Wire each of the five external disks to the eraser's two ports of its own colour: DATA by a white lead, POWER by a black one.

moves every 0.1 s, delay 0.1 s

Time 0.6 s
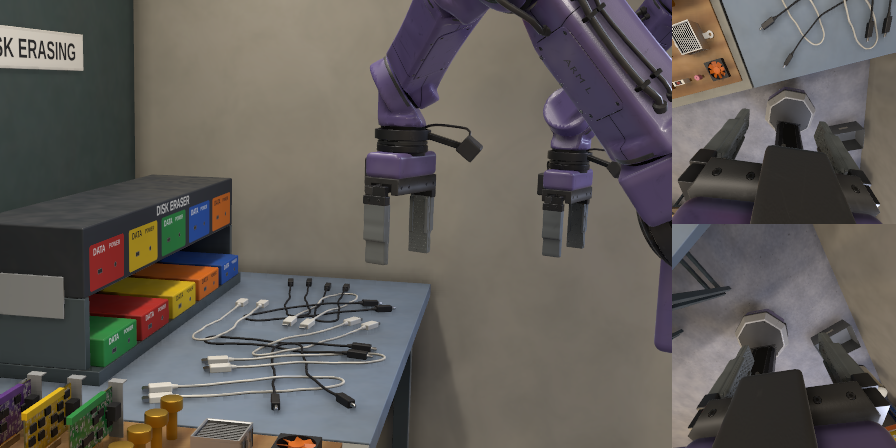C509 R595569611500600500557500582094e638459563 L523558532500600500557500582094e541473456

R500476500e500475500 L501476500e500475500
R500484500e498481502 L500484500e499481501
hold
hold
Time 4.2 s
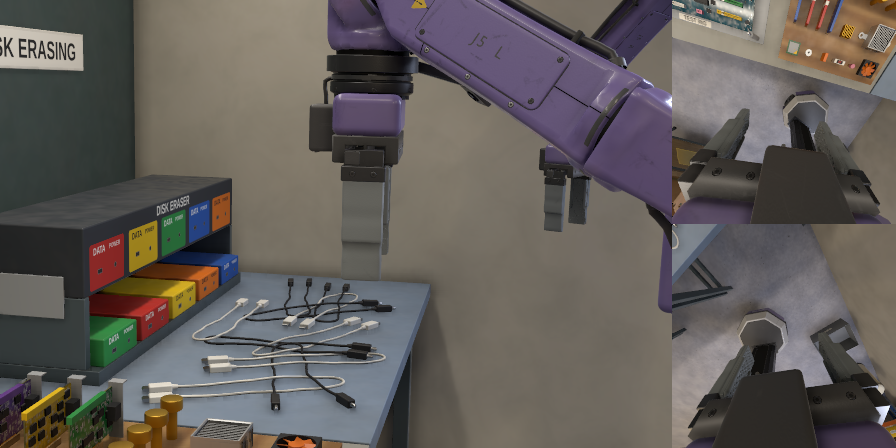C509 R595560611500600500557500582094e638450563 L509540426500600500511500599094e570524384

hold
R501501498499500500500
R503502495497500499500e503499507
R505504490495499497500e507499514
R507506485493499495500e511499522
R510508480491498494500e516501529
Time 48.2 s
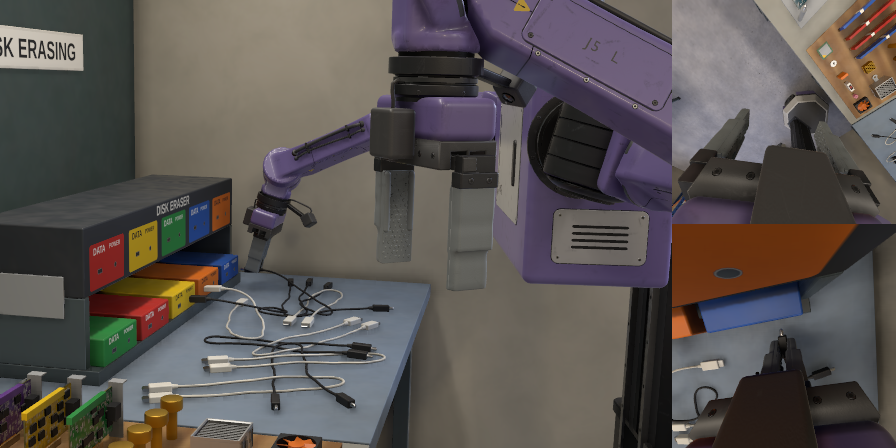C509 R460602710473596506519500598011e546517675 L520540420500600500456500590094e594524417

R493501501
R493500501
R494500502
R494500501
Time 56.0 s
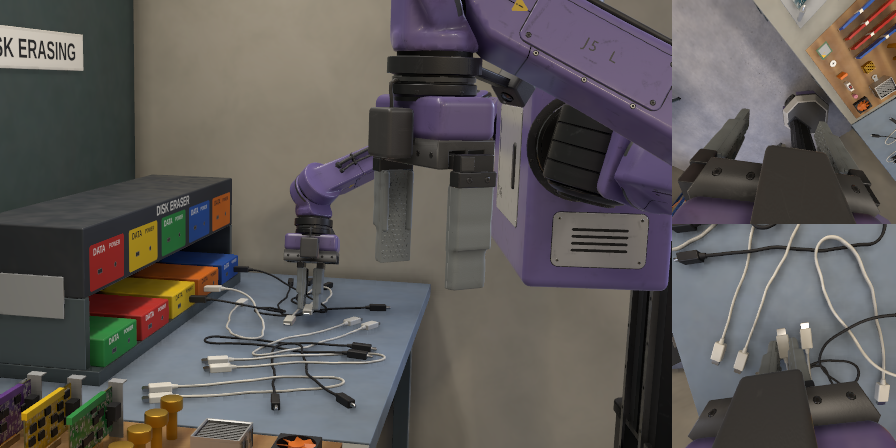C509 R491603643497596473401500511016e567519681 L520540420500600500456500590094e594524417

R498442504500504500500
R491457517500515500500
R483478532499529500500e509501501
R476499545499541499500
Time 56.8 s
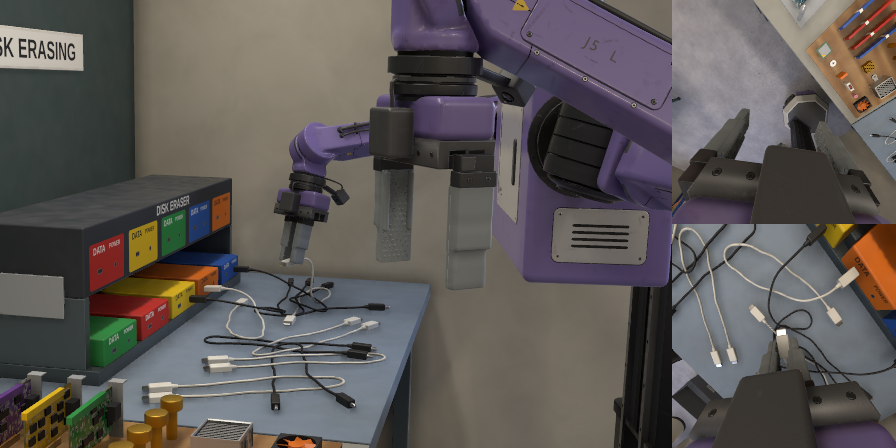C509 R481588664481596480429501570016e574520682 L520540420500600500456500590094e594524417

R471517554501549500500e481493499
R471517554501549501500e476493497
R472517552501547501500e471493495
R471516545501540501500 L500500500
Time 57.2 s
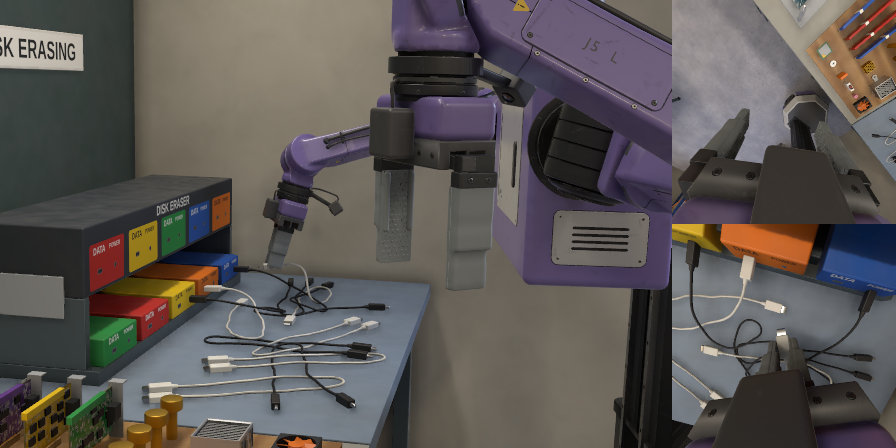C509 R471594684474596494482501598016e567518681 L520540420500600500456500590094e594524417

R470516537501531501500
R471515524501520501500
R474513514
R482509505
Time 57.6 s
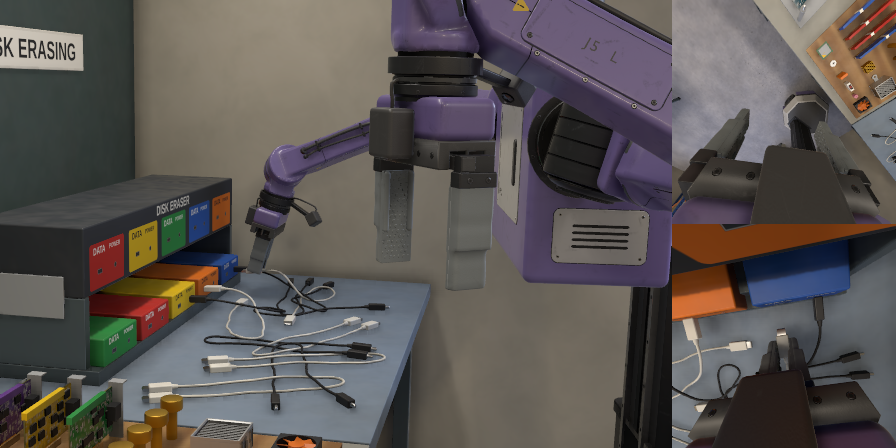C509 R461600696473596505518500598016e554515678 L520540420500600500456500590094e594524417

R490505502500501500500
hold
hold
hold
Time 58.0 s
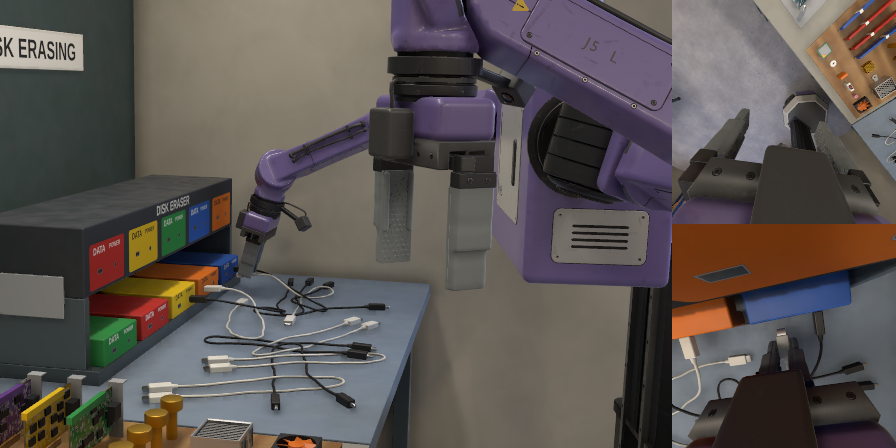C509 R458602697473596505520500598016e547515675 L520540420500600500456500590094e594524417

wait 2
R498500500501499502500
R496500500501499504500
R494500501
R493500501
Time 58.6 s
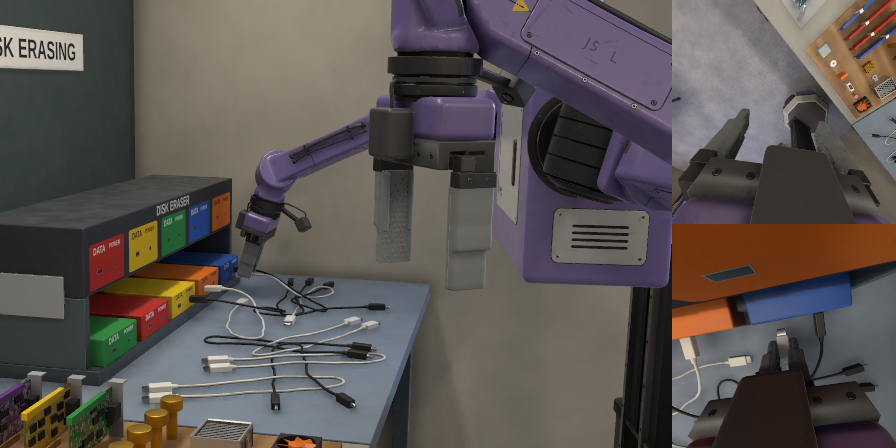C509 R457602697471596506519500598016e548516675 L520540420500600500456500590094e594524417

R493500501500500501500
R493500501
R493500501
R493499501
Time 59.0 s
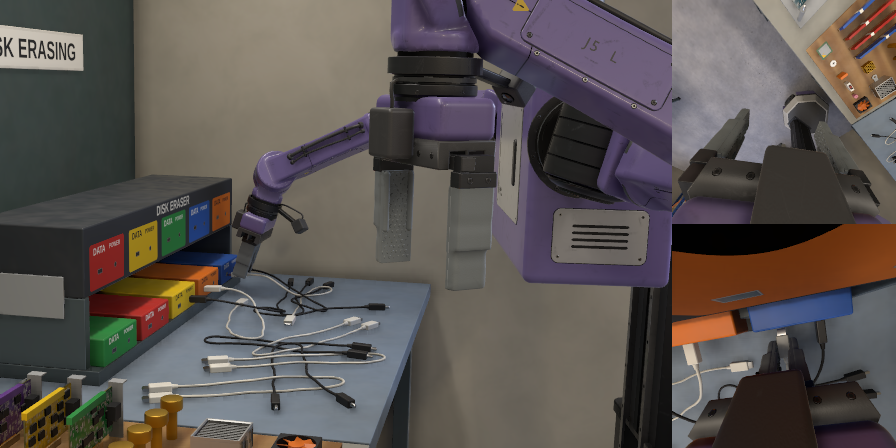C509 R455602698469595506519500598016e546516675 L520540420500600500456500590094e594524417

R493499501
R492499502
R490500502
R489500502
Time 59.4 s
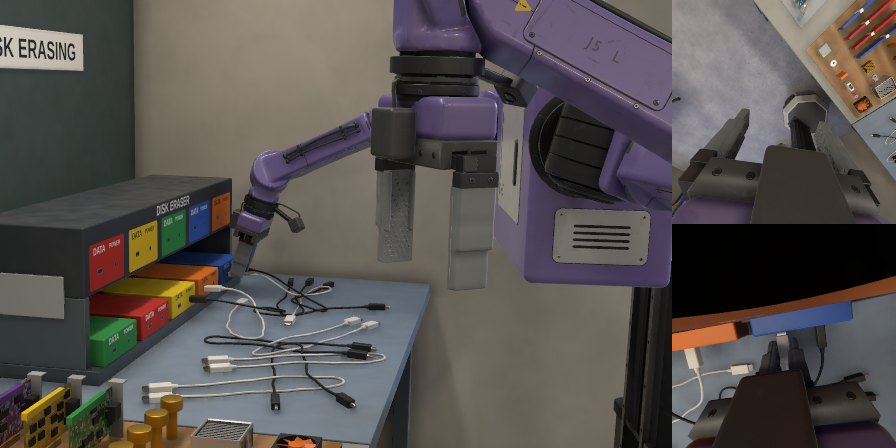C509 R453602698470595505518500598016e543516673 L520540420500600500456500590094e594524417

R488500502
R486500503
R484500503 L497500501
R484500502
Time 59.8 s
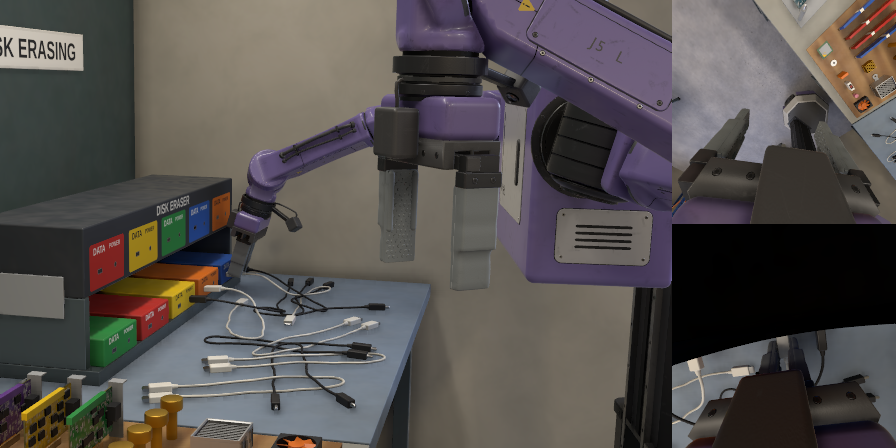C509 R452602698471596505518500598016e541517672 L521540420500600500457500590094e594524417

R481500503 L497500501
R479500503
R477500503
R495505502500500500500 B500500500
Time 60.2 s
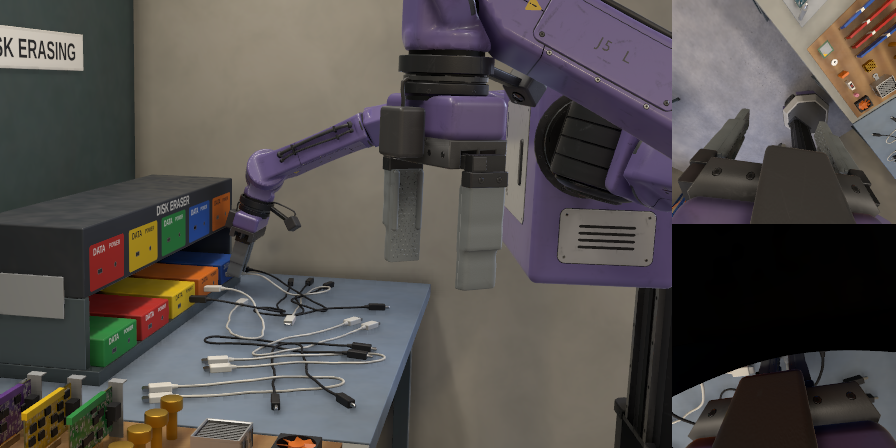C509 R452602698473596505518500598016e538518671 L522540420499600500457499590094e594524417

hold
hold
hold
hold
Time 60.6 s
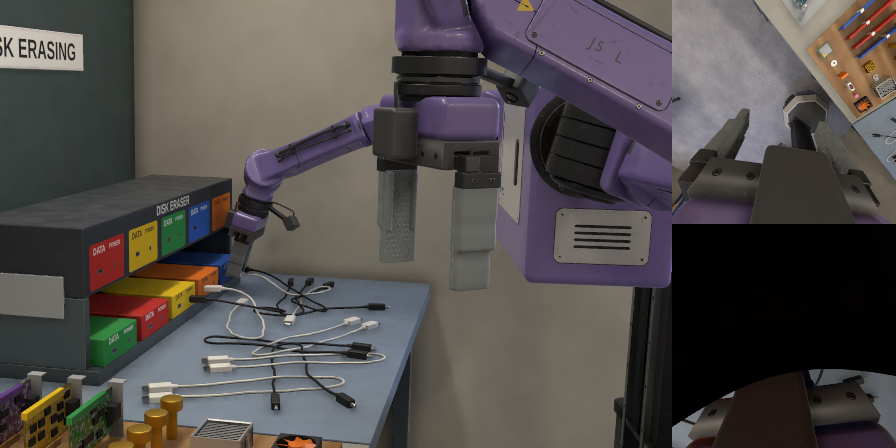C509 R452602698473596505518500598016e539517671 L521540420500600500456500590094e594524417

R496504501 L496500502
R496504501500500500512 L496500502
R498504501
R501504500
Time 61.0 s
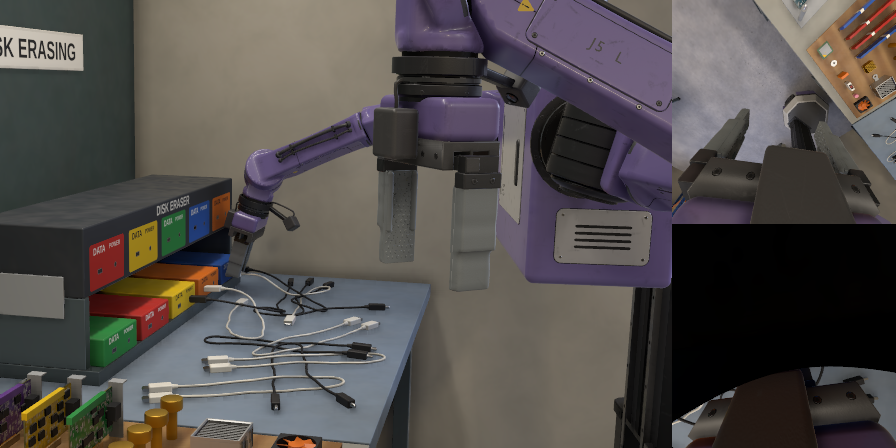C509 R451602699473596505518500598028e539517671 L520540420500600500456500590094e594524417

hold
hold
hold
hold
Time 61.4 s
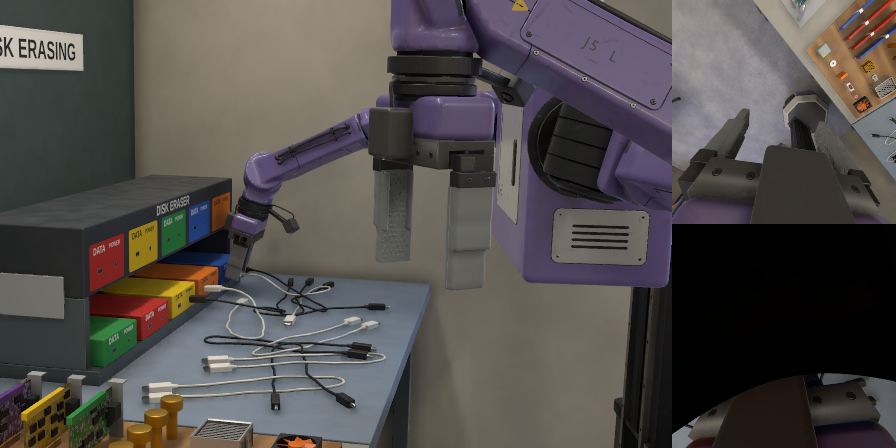C509 R452603699473596505518500598028e540517671 L520540420500600500457500590094e594524417

R499500500
hold
hold
hold
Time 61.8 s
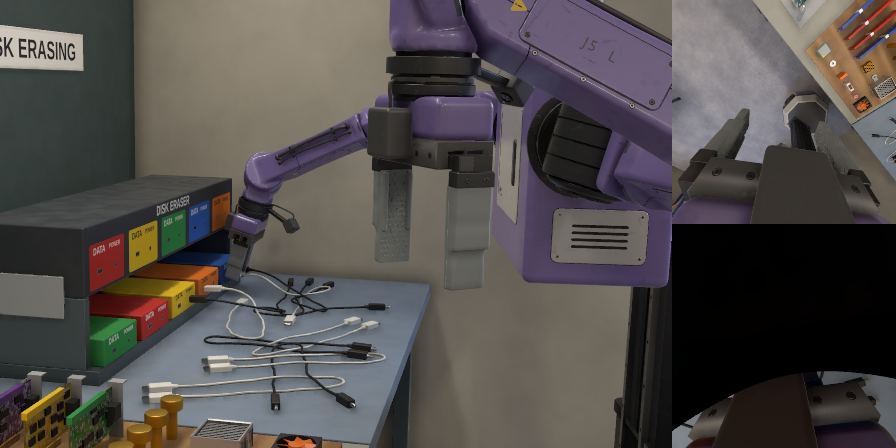C509 R452603699473596505518500598028e540517671 L520540420500600500457500590094e594524417

R500500500
L500500500
hold
R501497500
R503491500
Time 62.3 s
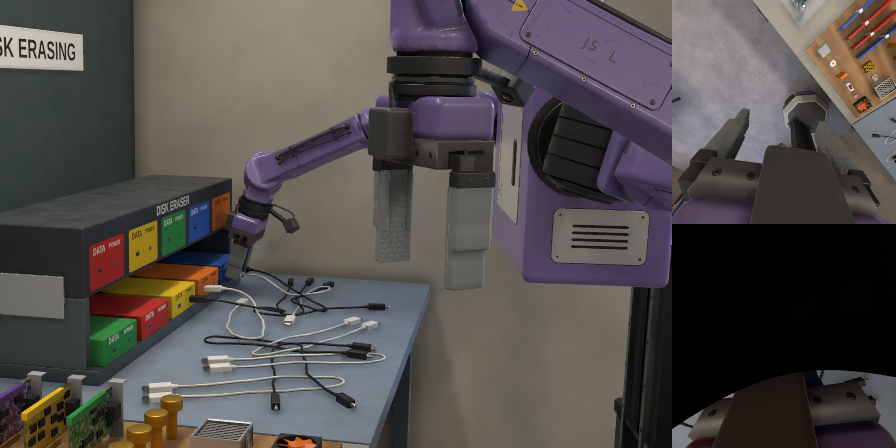C509 R452603699473596505518500598028e540517671 L520540420500600500457500590094e594524417

R505483497500503500500
R509476490500511500500
R510474482500521500500
R510483474500532500500e511482504
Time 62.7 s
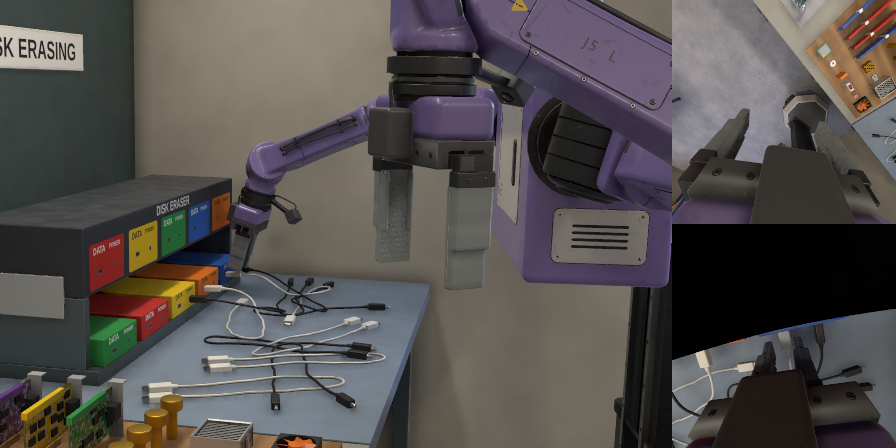C509 R454597697473596507526500597028e543514673 L520540420500600500457500590094e594524417

R508494469500541500500
R506501468500546500500
R504502471499547500500
R504502476499548500500e476485482
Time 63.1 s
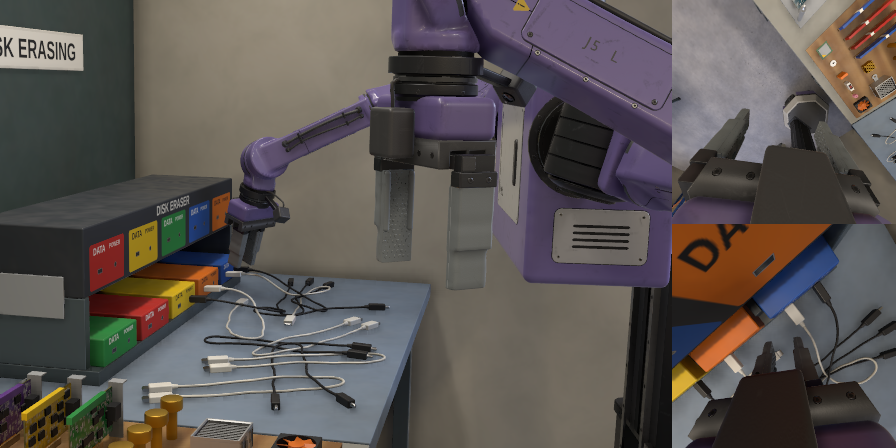C509 R456594686480596519568500573028e544507673 L520540420500600500457500590094e594524417

R504501479499548500500e475488480
R504501481500548500500e474490478
R503501483500546500500e474492477
R502501486500542500500e476495478
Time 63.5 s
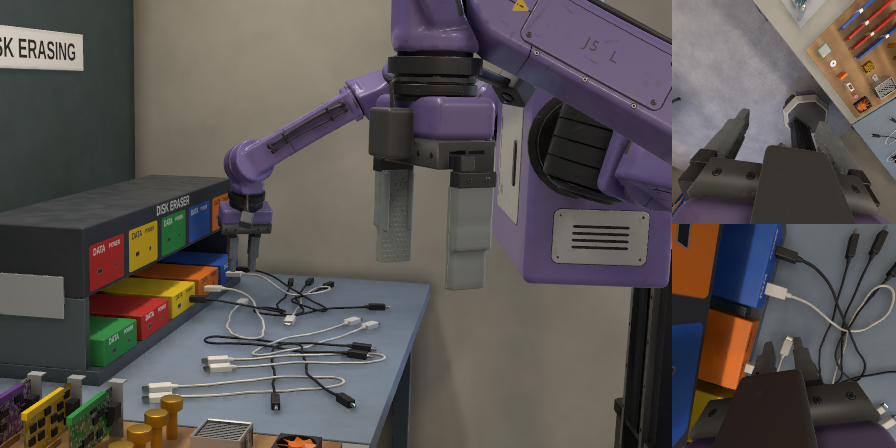C509 R457595678493596527597500523028e536502666 L520540420500600500457500590094e594524417

R502503488500535500500e480498481
R501506491500525500500e486503487
R501509495500516500500
R501508498
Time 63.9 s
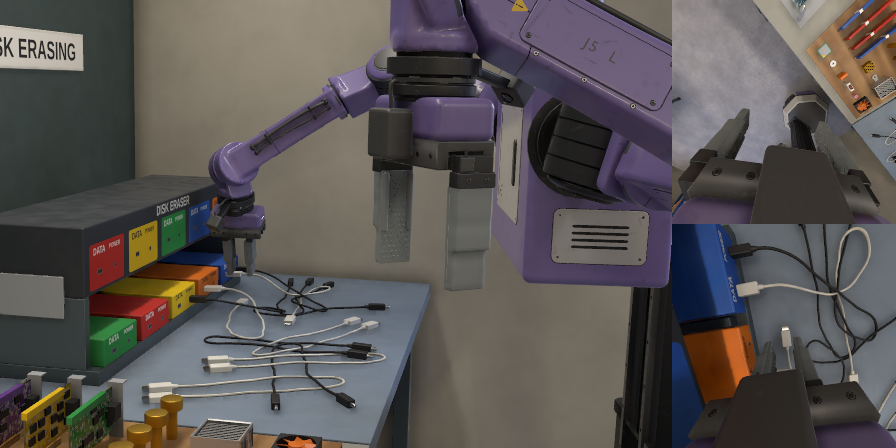C509 R458596674505596527598500482028e528501659 L520540420500600500457500590094e594524417

hold
R500502500
hold
hold
hold
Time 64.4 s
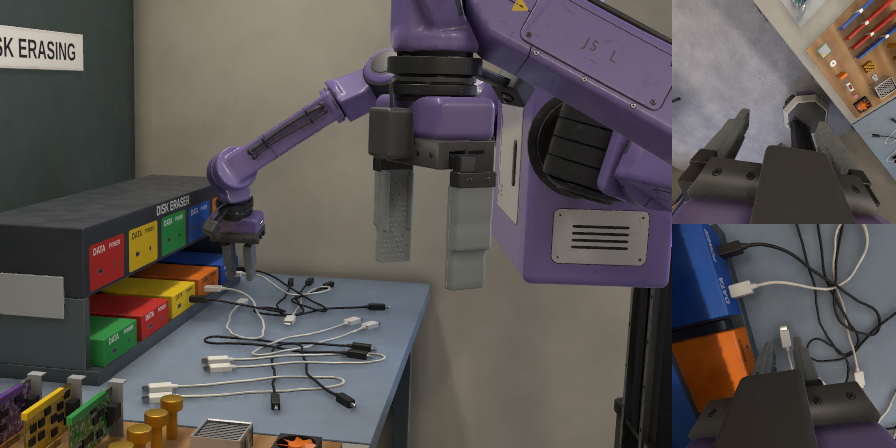C509 R458598674506596527598500478028e527502658 L520540420500600500457500590094e594524417

R501505500
R501512500500501500500
R501521499
R501527499500502499500
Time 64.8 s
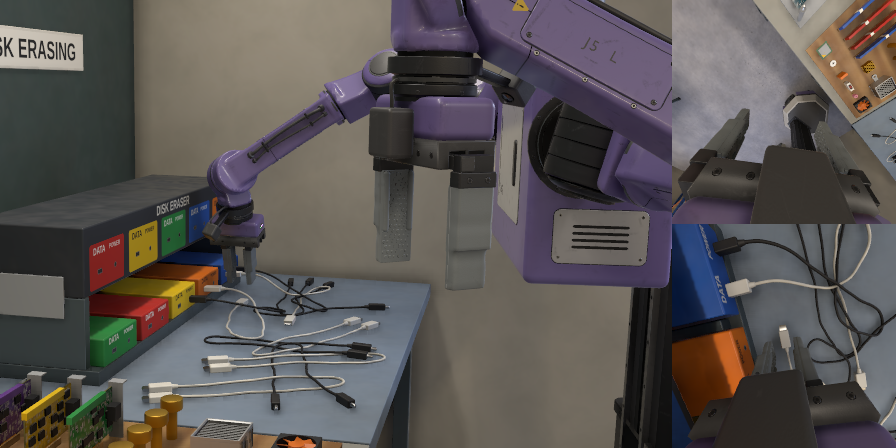C509 R458600674506596527597500478028e526503658 L520540420500600500457500590094e594524417

R500527499
R500522499
R500513500
R501507500
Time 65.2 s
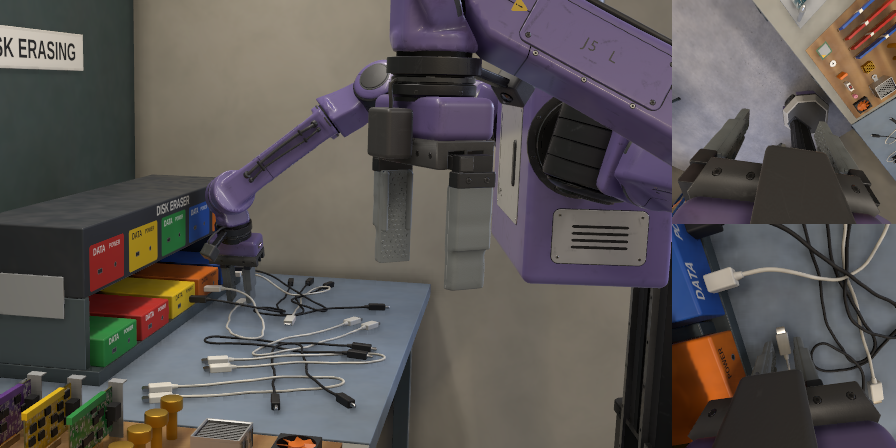C509 R458609674507596527597499476028e523508656 L520540420500600500457500590094e594524417

hold
R500501500500500501472
hold
hold
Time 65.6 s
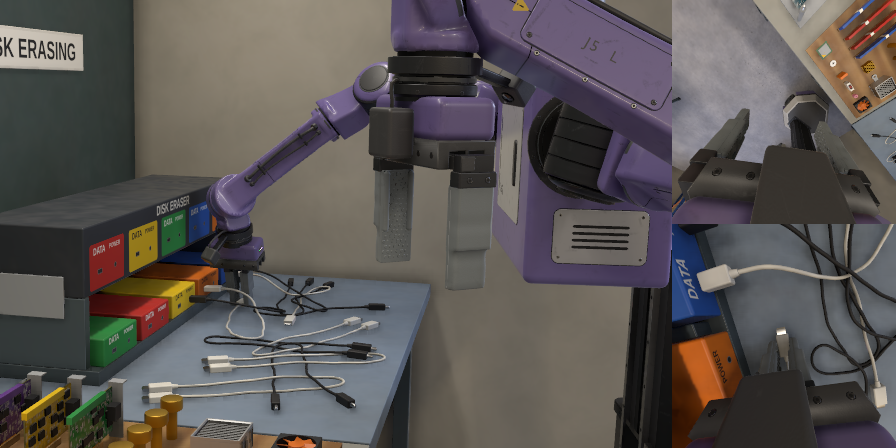C509 R458610674507596527597500476016e523509656 L520540420500600500457500590094e594524417

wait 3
R500493500
R500486500500499500500
R500473503500495500500e511487510
R501464506500488499500
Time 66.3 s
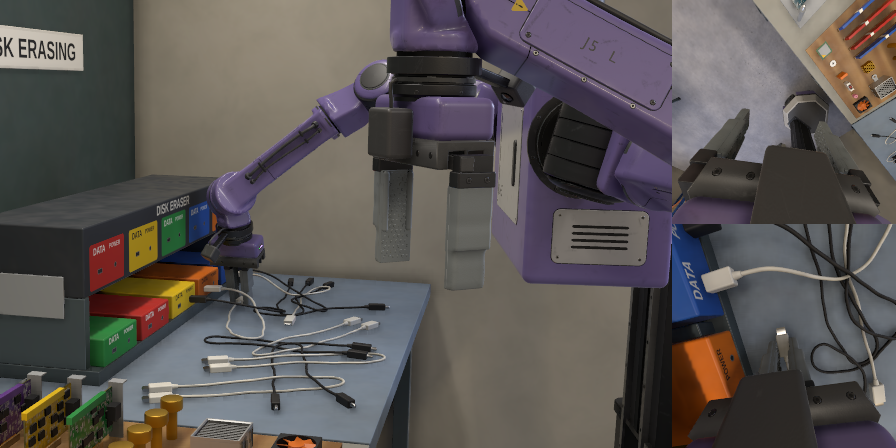C509 R458608674506596527597500476016e523507656 L520540420500600500457500590094e594524417

R501462512500477499500
R502467517500466499500
R502472521499460500500e534494528
R501473522499457500500e538499529
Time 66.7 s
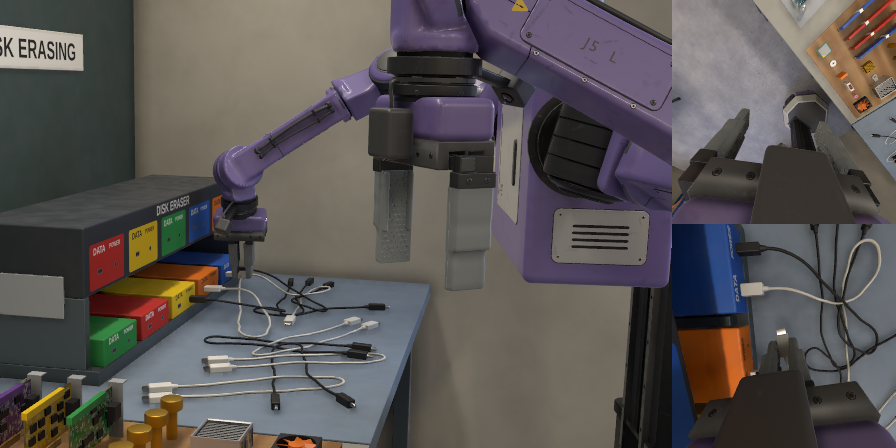C509 R458596677500596528600500501016e531501662 L520540420500600500457500590094e594524417

R501473522500456500500e537504527
R501473522500456500500e536507524
R501473522500456500500
R501473522500456500500
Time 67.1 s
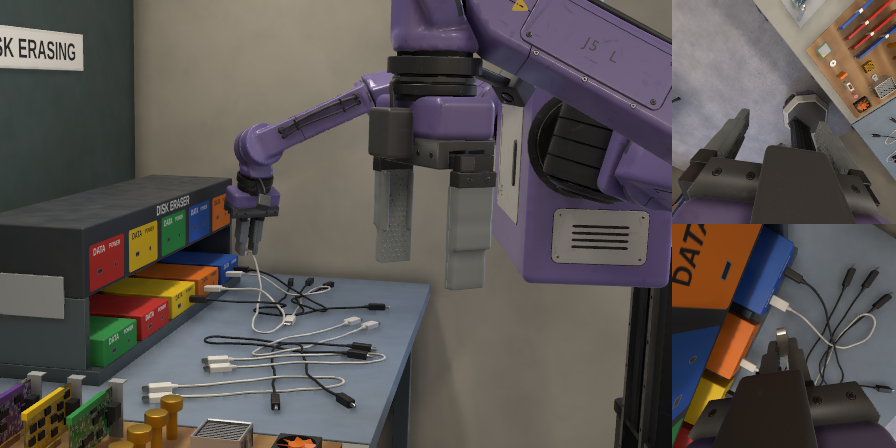C509 R459586685486596523585500553016e545502672 L520540420500600500457500590094e594524417

R501474522500456500500
R500475521500458500500
R495479519500463500500
R488484516501470500500
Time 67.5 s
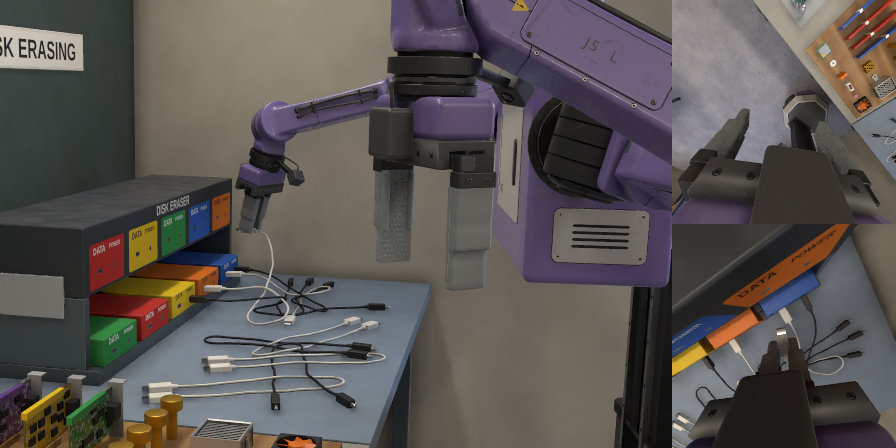C509 R460577693476596512546501589016e554505677 L520540420500600500457500590094e594524417

R483492512501481500500
R481497507
R485500503500497500500
R491500501
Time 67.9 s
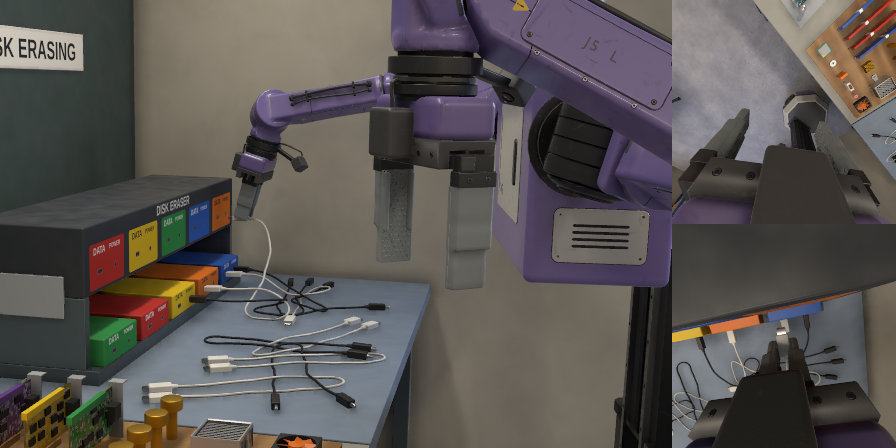C509 R455573698474596505520500598016e549505675 L520540420500600500457500590094e594524417

R497500501
hold
hold
hold
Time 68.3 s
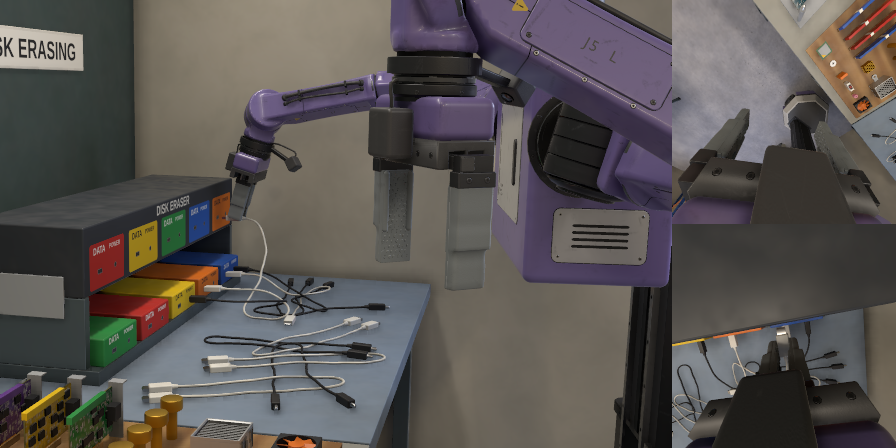C509 R452573698473596505519500598016e547505674 L520540420500600500457500590094e594524417

hold
R498500501
R496499502501500501500
R494499502
R493500501
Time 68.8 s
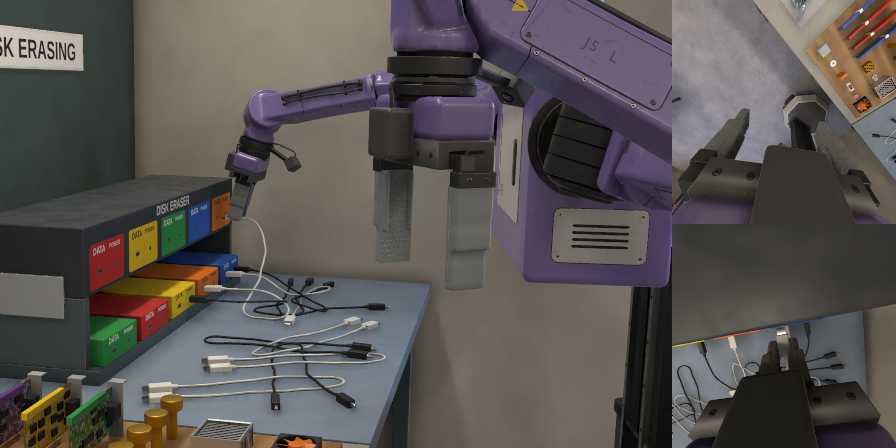C509 R452573699473596505519500598016e546505673 L520540420500600500457500590094e594524417

R493500501
R493500501
R493500501
R492500501
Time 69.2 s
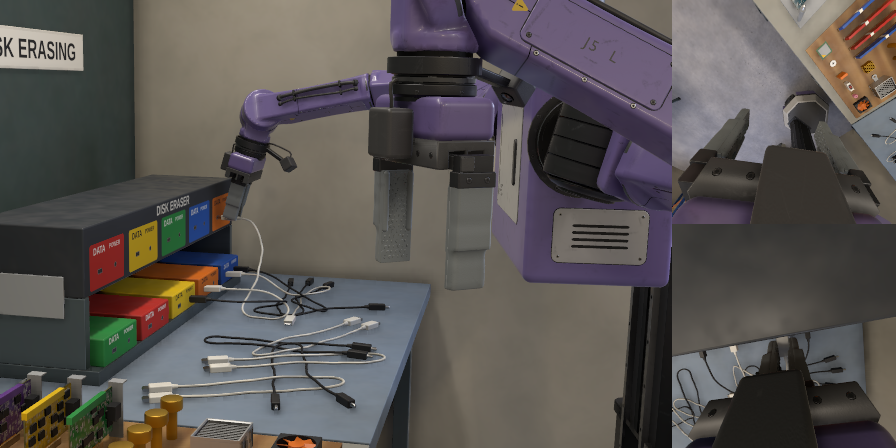C509 R450573699473596506519500598016e544505672 L520540420500600500457500590094e594524417

R489500502
R487500502500500501500
R485500503
R482500503 L497500501
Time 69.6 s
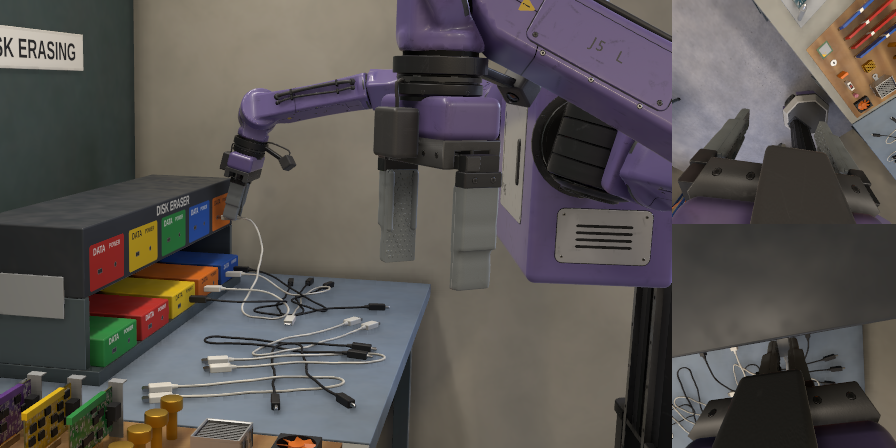C509 R450573699475597505519500598016e541506670 L521540420500600500457500590094e594524417

R480500503
R477501503
R494505502500500499500 B500500500
hold
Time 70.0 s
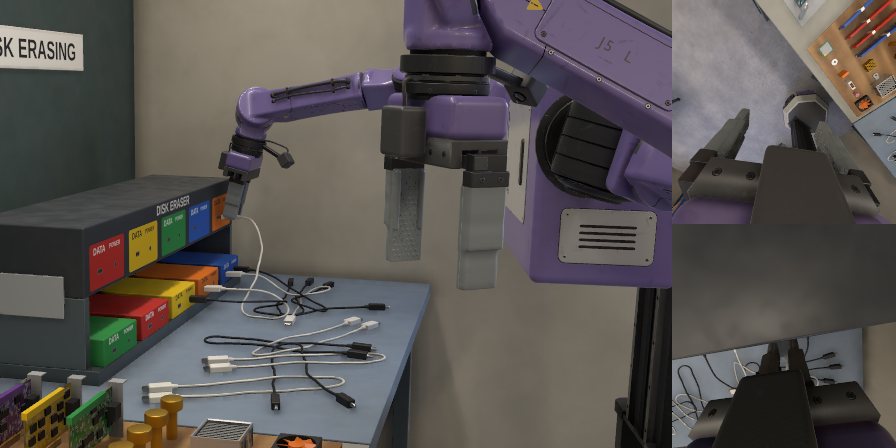C509 R450572699478597504519500598016e537506668 L522539420499600500457499590094e594524417

hold
hold
hold
hold
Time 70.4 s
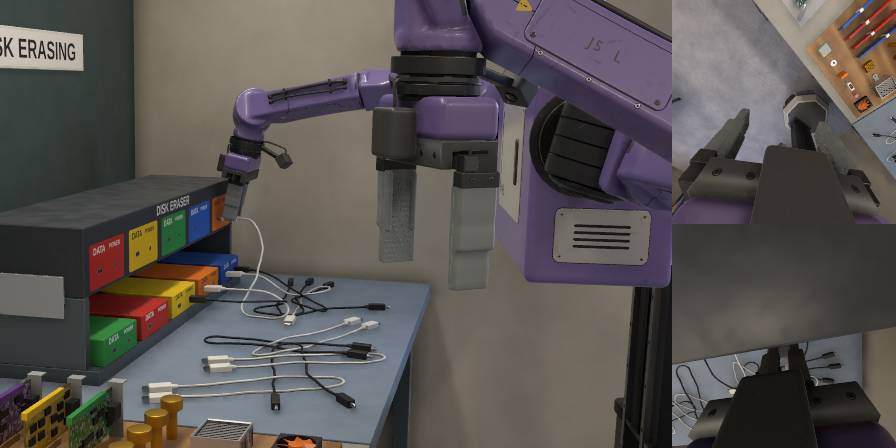C509 R450573699479598504519500598016e538506669 L521540420500600500457500590094e594524418

R495501500500500504500
R498500499500500506500 L496500501
R501499498500500507500 L497500501
R505498497500500505500
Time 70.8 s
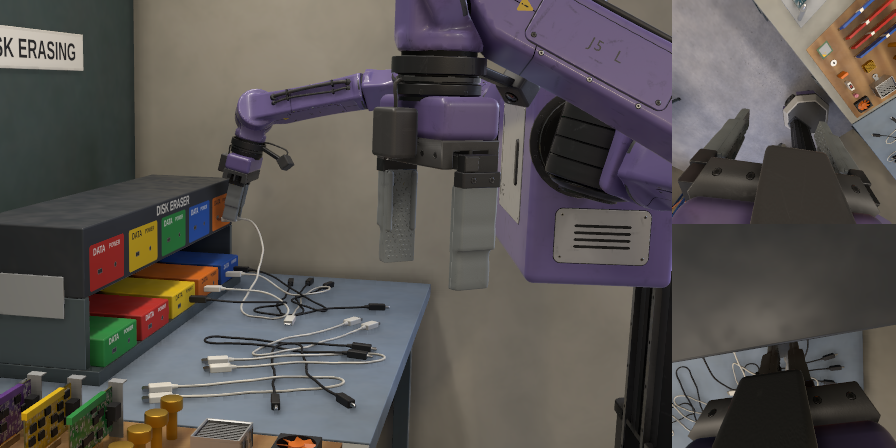C509 R450574699476597505519500598016e540505670 L520540420500600500457500590094e594524417

R506498497
R505499498
R503499499
hold
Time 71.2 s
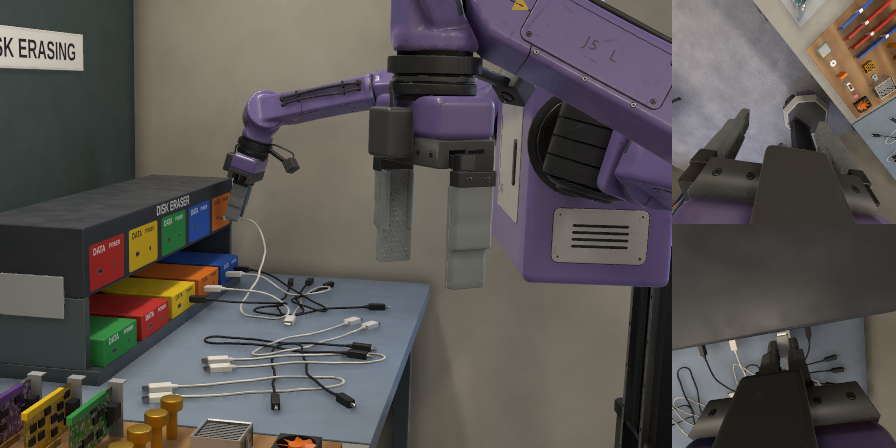C509 R451573698472596505518500598016e546505673 L520540420500600500457500590094e594524417

hold
hold
L501500500
hold
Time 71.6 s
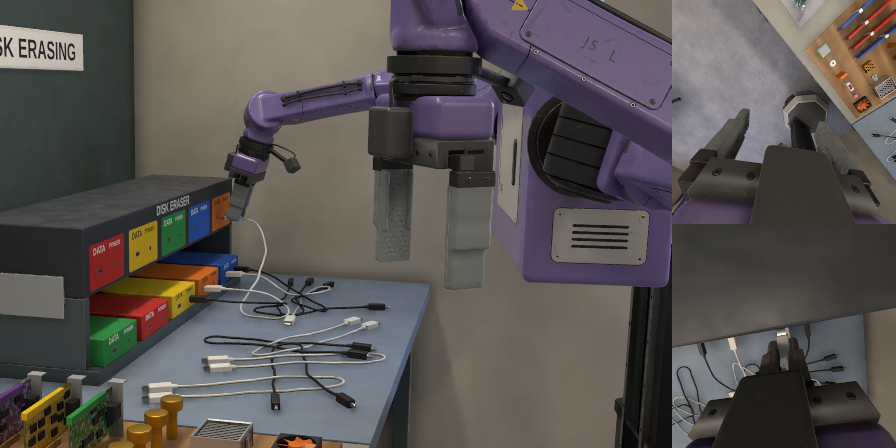C509 R451573699472596505519500598016e546505673 L520540420500600500457500590094e594524417

hold
R498500500
R496499500500501500500
R495498500
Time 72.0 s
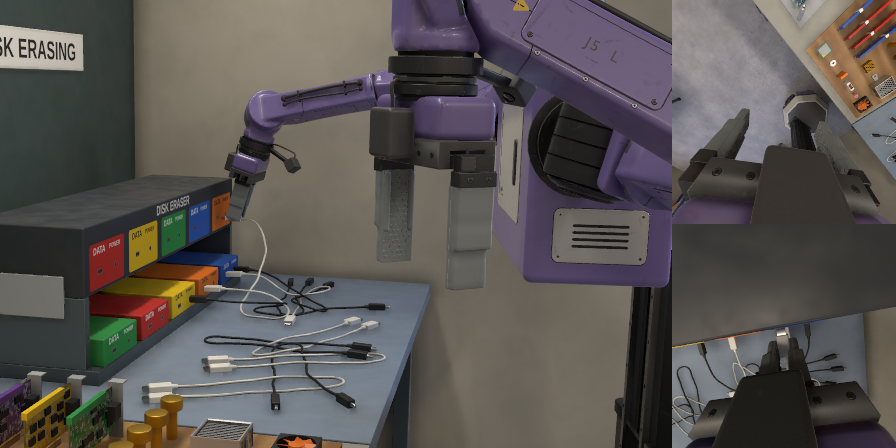C509 R452573699472596505519500598016e546505673 L520540420500600500457500590094e594524417

R494498500
R493498500501500500500
R493499501
R493499501
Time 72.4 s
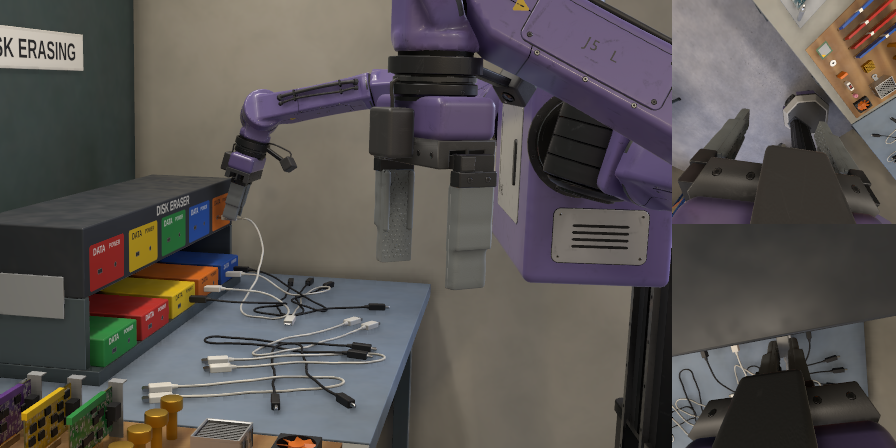C509 R450573699473596505519500598016e544505672 L520540420500600500457500590094e594524418

R492499502
R490499502
R488499503
R487499503
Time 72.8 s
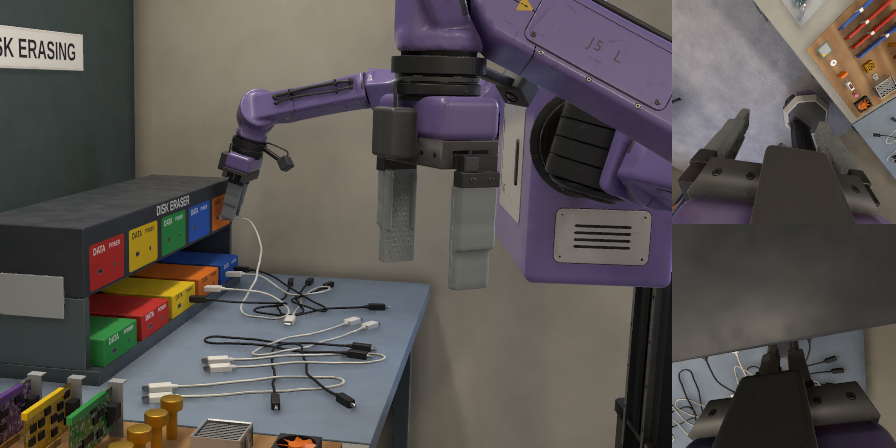C509 R449573699474596505519500598016e541505670 L521540420500600500457500590094e594524417

R486499504
R485499504
R485499504
R482499504
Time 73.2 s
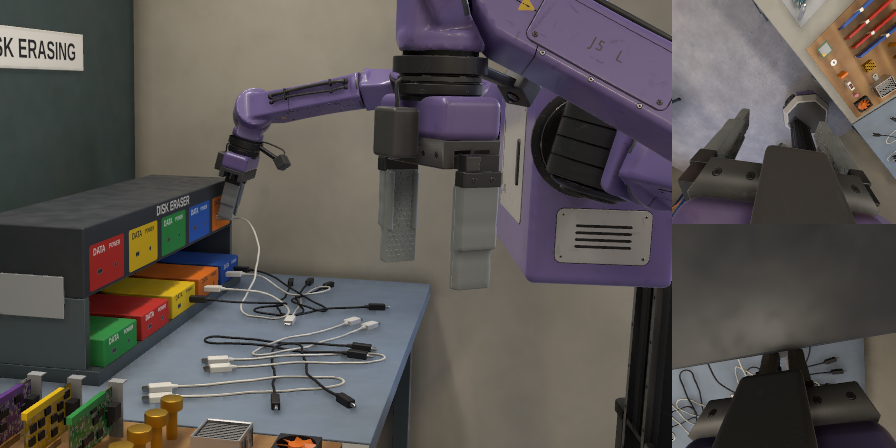C509 R447573699475597505519500598016e538506668 L521540420500600500457500590094e594524417

R479499504
R477499504
R495505502500500500500 B500500500
R496505502
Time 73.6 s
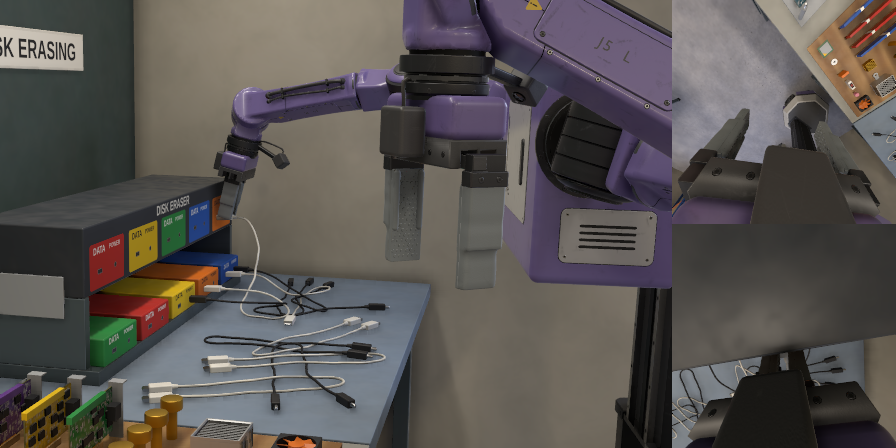C509 R447573699477597505519500598017e535507666 L522539420499600500457499590094e594524417

hold
hold
hold
hold
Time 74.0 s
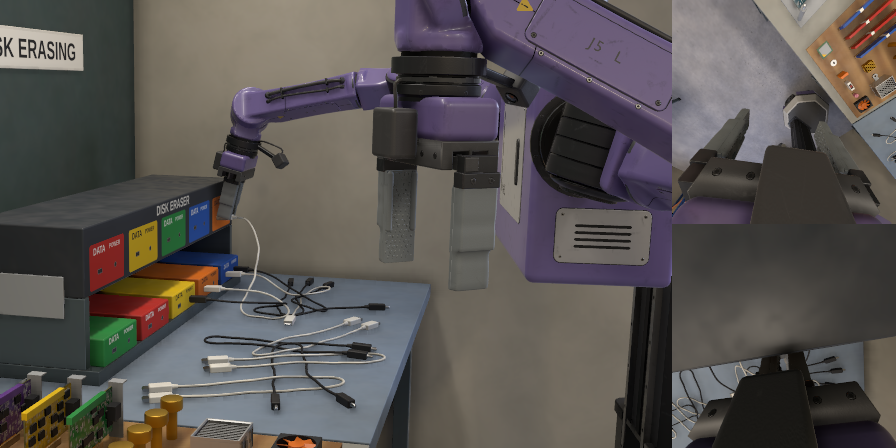C509 R447573699477597505519500598016e536506667 L521540420500600500457500590094e594524417

R496505501500500500512
R497505501
R499505501
hold
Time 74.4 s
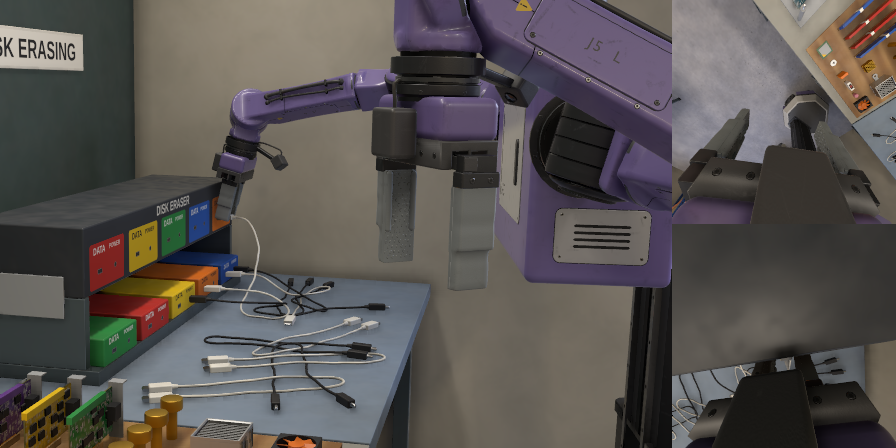C509 R446574699477597505519500598028e536506667 L520540420500600500457500590094e594524417

R501500500
hold
hold
hold
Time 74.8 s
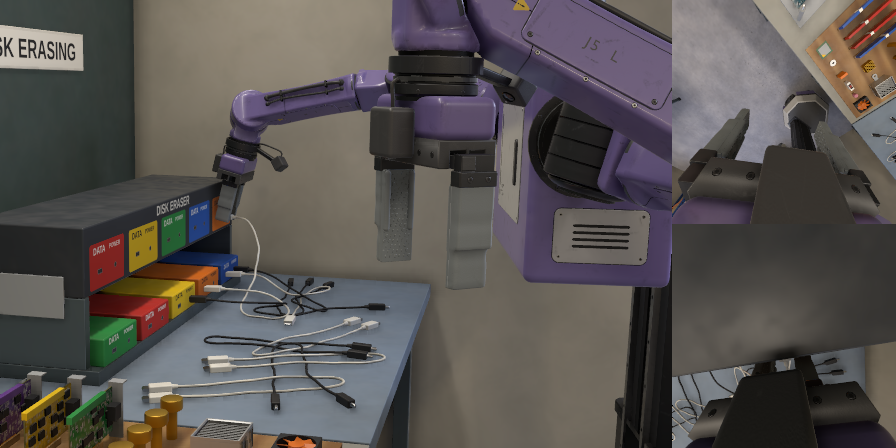C509 R447574699477597505519500598028e537506668 L520540420500600500457500590094e594524417

hold
hold
R502493500
R505486500500501500500
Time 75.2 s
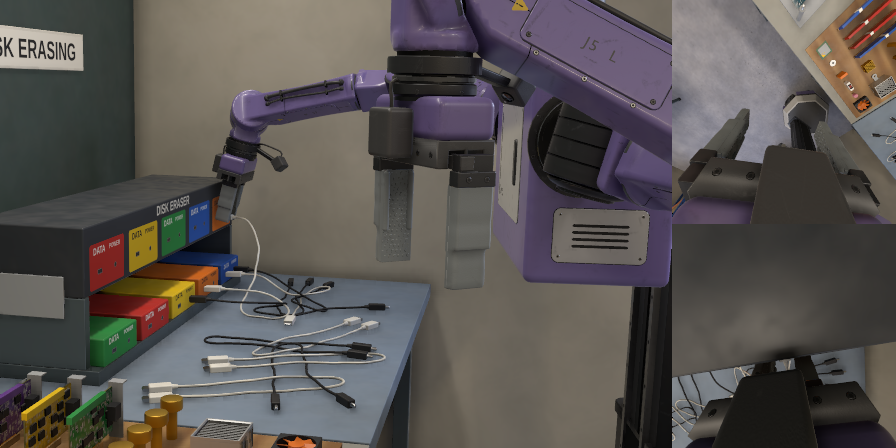C509 R447574699477597505519500598028e537506668 L520540420500600500457500590094e594524417

R513477503500506500500
R523472509500512500500
R535477518500522501500
R545488526500532501495e544497522
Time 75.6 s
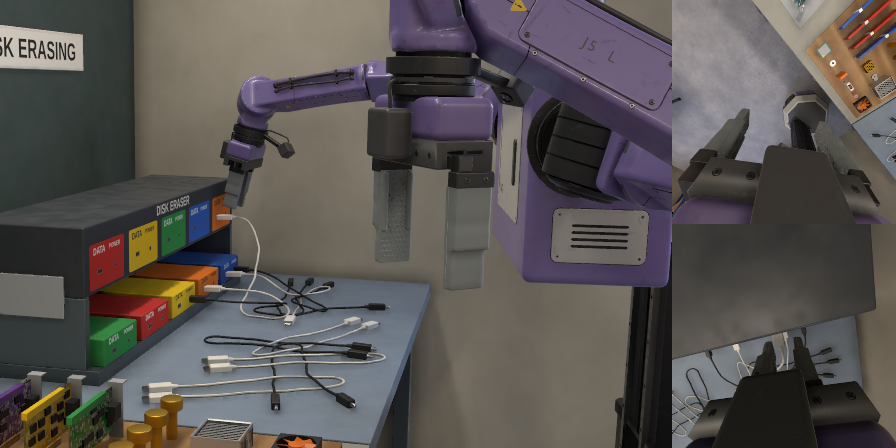C509 R452566701477597507528500596028e542502670 L520540420500600500457500590094e594524417

R550501530500539501500
R550509530500543500500
R545519527500544500500
R539528523500545500500
